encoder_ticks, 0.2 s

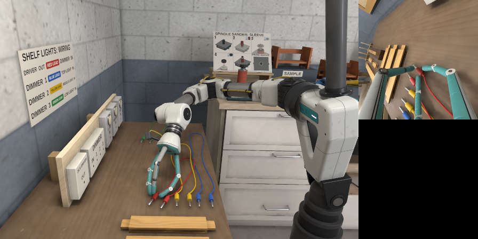R joints 94 48 -91 106 -85 37 -18, 596 57 21, 25 70 -67, -23 -63 -74, 26, tips 0 -19 200, 17 10 200, -17 10 200. Torso joints 185. Base. Camera 541 757 529, -2 -94 -35, -100 1 3
3115,2589,1010,3258,1084,2474,1839,26,0,-19,200,17,10,200,-17,10,200,185,0,0,2048

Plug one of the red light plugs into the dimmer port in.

3110,2584,1007,3254,1076,2468,1842,26,0,-19,200,17,10,200,-17,10,200,185,0,0,2048
